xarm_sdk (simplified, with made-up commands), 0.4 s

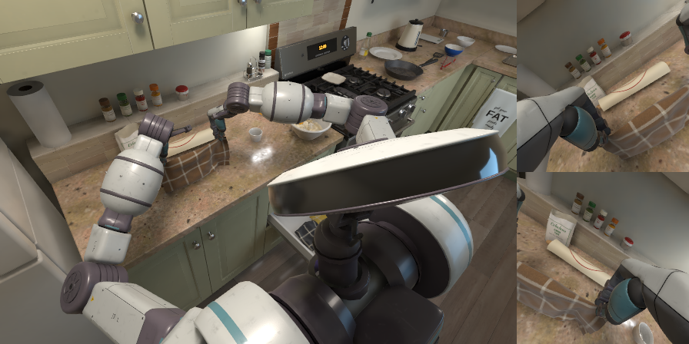R 813 -209 1089, -1 0 -100, 100 1 -1, 0, tips 22 46 154, 31 61 155, 7 59 154. L 809 48 1085, 0 0 -100, -100 0 0, 0, tips 18 -49 153, 30 -60 154, 6 -62 155. Base. Camera 6 254 1796, 54 -46 -71, -62 -79 4
right.set_servo_cartesian([813.4, -209.5, 1088.6, -179.4, 0.0, 90.3])
right.set_gripper_position(0)
right.move_thumb(21.7, 46.5, 153.8)
right.move_index(31.0, 61.4, 154.6)
right.move_middle(7.5, 58.8, 154.0)
left.set_servo_cartesian([809.4, 48.3, 1085.2, -179.9, 0.0, -89.9])
left.set_gripper_position(0)
left.move_thumb(18.0, -48.9, 153.3)
left.move_index(30.3, -60.2, 154.2)
left.move_middle(6.4, -62.1, 154.8)
base.move(0.0, 0.0, 0.0)

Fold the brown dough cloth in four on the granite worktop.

right.set_servo_cartesian([777.5, -207.6, 1068.2, -179.4, 0.0, 90.4])
right.move_thumb(26.2, 83.5, 137.1)
right.move_index(27.6, 37.3, 143.1)
right.move_middle(6.8, 49.6, 148.5)
left.set_servo_cartesian([773.6, 48.5, 1064.2, -179.9, 0.0, -89.9])
left.move_thumb(26.1, -85.5, 136.5)
left.move_index(27.6, -37.5, 143.3)
left.move_middle(7.0, -49.8, 148.0)
base.move(-0.1, -0.2, 0.0)
